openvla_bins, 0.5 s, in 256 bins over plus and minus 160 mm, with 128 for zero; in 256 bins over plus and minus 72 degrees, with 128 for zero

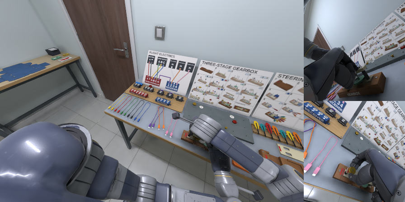R 212 159 540, 0 71 70, 51 -60 61, 17, tips 14 29 124, 24 62 125, 6 62 125, -10 42 56, -22 42 51. L 307 206 507, 11 -21 97, -5 98 21, 0, tips 21 -44 80, 17 -48 124, 6 -43 74, -10 -40 66, -22 -38 60. Base. Camera 574, 0 -71 -70

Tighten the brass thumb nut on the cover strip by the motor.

128 129 128 128 116 117 45 126 118 130 129 133 129 127 132 129 128 128 128 128 128 128 128 128 128 128 128 128 0 128 128 128 127 129 128 128 128 128 128 128 128 128 128 128 128 128 128
